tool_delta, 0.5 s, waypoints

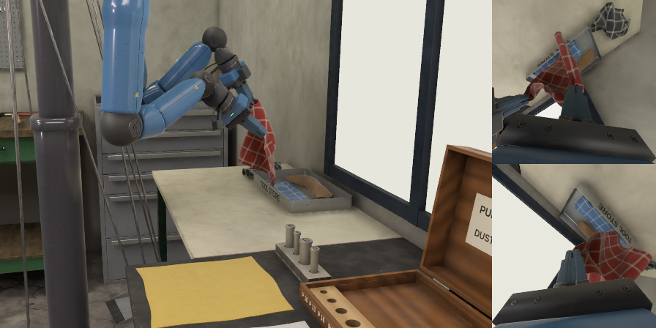R 47 261 1547, 75 62 22, -64 62 45, 2. L 16 192 1681, 49 86 15, 41 -38 83, 2. Base. Camera 1289, 0 23 97, 100 -1 0

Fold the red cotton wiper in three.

R497492493483511470498 L508501509503502533498
